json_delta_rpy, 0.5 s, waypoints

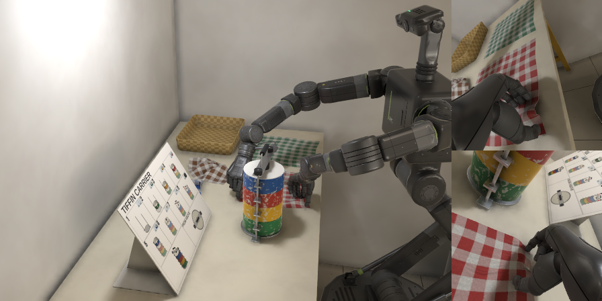R 605 -20 15, 0 1 -100, 47 88 1, 32, tips 15 13 124, 15 77 125, 6 44 74, -10 40 66, -21 39 59. L 380 25 15, 0 -1 -100, -12 99 -1, 47, tips 15 -14 125, 21 -76 126, 4 -76 125, -12 -76 122, -28 -78 109. Base. Camera 709 1528 954, -3 -90 -44, -100 3 0

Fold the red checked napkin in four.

{"right": {"position": {"x": -0.4, "y": -0.3, "z": -2.2}, "rotation": {"roll": 0.1, "pitch": 0.0, "yaw": 0.1}, "grip": 0.24, "thumb": {"thumb_x": -0.4, "thumb_y": 7.3, "thumb_z": 0.0}, "index": {"index_x": 0.5, "index_y": -8.2, "index_z": -1.0}, "middle": {"middle_x": 0.0, "middle_y": 0.0, "middle_z": -1.5}, "ring": {"ring_x": 0.0, "ring_y": 0.0, "ring_z": -2.0}, "little": {"little_x": 0.1, "little_y": 0.0, "little_z": -1.0}}, "left": {"position": {"x": -0.5, "y": 0.3, "z": -2.5}, "rotation": {"roll": -0.3, "pitch": 0.1, "yaw": 0.0}, "grip": 0.29, "thumb": {"thumb_x": 0.8, "thumb_y": -12.8, "thumb_z": -2.0}, "index": {"index_x": -0.1, "index_y": 8.1, "index_z": -1.1}, "middle": {"middle_x": 0.0, "middle_y": 4.3, "middle_z": -0.5}, "ring": {"ring_x": 0.0, "ring_y": 8.3, "ring_z": 0.0}, "little": {"little_x": 0.0, "little_y": 7.7, "little_z": 0.4}}, "base": {"forward": 0.2, "left": 0.1, "turn_left": 0.0}}
